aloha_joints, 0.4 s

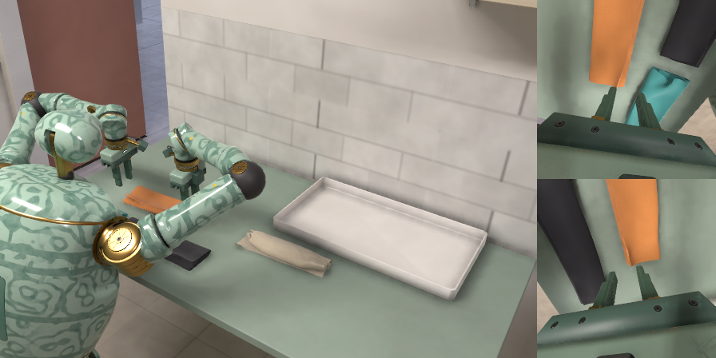R joints 142 36 -101 116 -100 102 130, 491 -126 102, 7 1 -100, 99 9 7, 34. L joints 137 37 -92 122 -106 111 -36, 463 125 104, 7 2 -100, -99 -9 -7, 35. Torso joints 111. Base. Camera -521 -1063 972, 72 48 -50, 56 -83 2
[2.390, 0.645, -1.613, 2.127, -1.853, 1.933, -0.630, 0.32, 2.484, 0.631, -1.767, 2.032, -1.748, 1.780, 2.275, 0.31, 0.111, 0.000, 0.000, 0.000]

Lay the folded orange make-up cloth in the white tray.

[2.379, 0.645, -1.616, 2.133, -1.872, 1.914, -0.614, 0.32, 2.471, 0.616, -1.770, 2.028, -1.762, 1.768, 2.291, 0.34, 0.111, 0.000, 0.000, 0.000]
